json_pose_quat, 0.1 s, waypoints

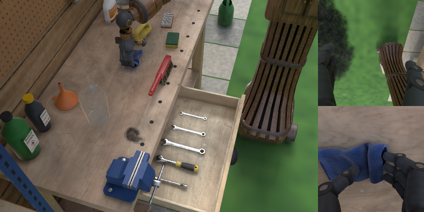R 426 -750 201, 4 1 -100, 99 13 4, 44, tips 0 -31 144, 23 30 146, 0 30 146, -23 30 146. L 435 370 454, 0 0 -100, 0 -100 0, 126, tips 0 76 145, 23 -74 147, 0 -74 147, -23 -74 147. Camera 1517 -175 1350, -58 -23 -78, -32 95 -5
{"right": {"position": [0.426, -0.750, 0.201], "rotation": [0.010, 0.658, 0.753, 0.018], "gripper": 0.044, "thumb": [0.000, -0.031, 0.144], "index": [0.023, 0.030, 0.146], "middle": [0.000, 0.030, 0.146], "ring": [-0.023, 0.030, 0.146]}, "left": {"position": [0.435, 0.370, 0.454], "rotation": [0.000, -1.000, 0.000, 0.000], "gripper": 0.126, "thumb": [0.000, 0.076, 0.145], "index": [0.023, -0.074, 0.147], "middle": [0.000, -0.074, 0.147], "ring": [-0.023, -0.074, 0.147]}}

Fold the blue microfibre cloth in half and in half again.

{"right": {"position": [0.427, -0.750, 0.209], "rotation": [0.010, 0.656, 0.755, 0.018], "gripper": 0.054, "thumb": [0.000, -0.041, 0.145], "index": [0.023, 0.039, 0.147], "middle": [0.000, 0.040, 0.147], "ring": [-0.023, 0.039, 0.147]}, "left": {"position": [0.436, 0.370, 0.454]}}
